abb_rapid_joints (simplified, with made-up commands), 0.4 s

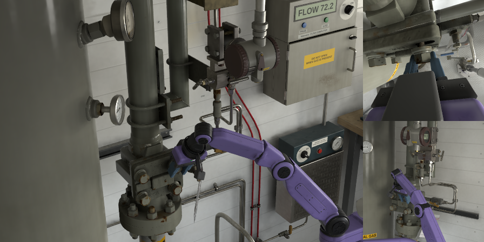R joints -40 15 35 29 -30 97 63, 579 193 1309, 46 -33 -82, -70 -70 -11, 31. Camera 150 1709 2285, 23 -86 -46, -97 -25 -3
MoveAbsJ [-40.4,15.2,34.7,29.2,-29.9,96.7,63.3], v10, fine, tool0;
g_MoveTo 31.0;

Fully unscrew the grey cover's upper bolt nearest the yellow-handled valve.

MoveAbsJ [-40.5,15.1,35.0,29.2,-30.9,96.6,63.4], v10, fine, tool0;
g_MoveTo 44.8;
